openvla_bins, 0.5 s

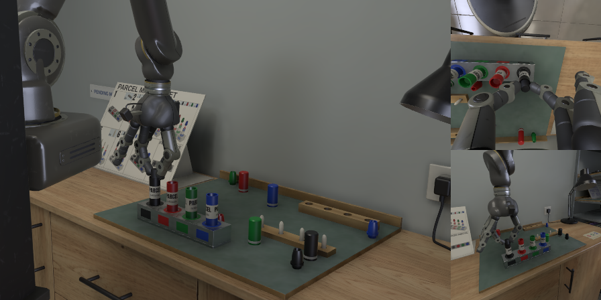R -165 41 1290, -7 96 26, -73 -23 64, 16, tips 0 -22 175, 30 103 173, 0 17 178, -30 95 176. Base. Camera 480, 2 -97 -23

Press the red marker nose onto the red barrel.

168 120 109 128 137 130 67 128 120 128 128 139 120 128 138 128 128 147 116 128 128 128
